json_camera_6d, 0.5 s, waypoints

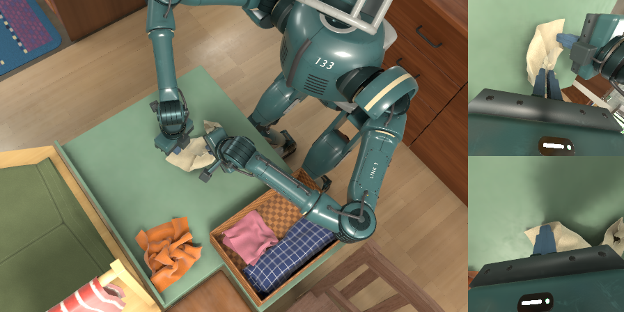R -168 -19 1322, -5 43 90, 61 -70 37, 0. L -62 -20 1235, -36 -5 93, -49 -84 -24, 6. Base. Camera 1212, 4 -42 -91
{"right": {"position": [-0.168, -0.019, 1.322], "rotation": [-0.790, -0.570, 0.226, 0.611, -0.702, 0.365], "gripper": 0.000}, "left": {"position": [-0.062, -0.020, 1.235], "rotation": [-0.792, 0.545, -0.275, -0.492, -0.837, -0.240], "gripper": 0.006}, "base": [0.000, 0.000, 0.000]}

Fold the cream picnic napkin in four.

{"right": {"position": [-0.167, -0.018, 1.330], "rotation": [-0.791, -0.568, 0.228, 0.610, -0.707, 0.358], "gripper": 0.000}, "left": {"position": [-0.049, -0.012, 1.236], "rotation": [-0.791, 0.545, -0.278, -0.519, -0.838, -0.165], "gripper": 0.007}, "base": [0.000, 0.000, 0.000]}
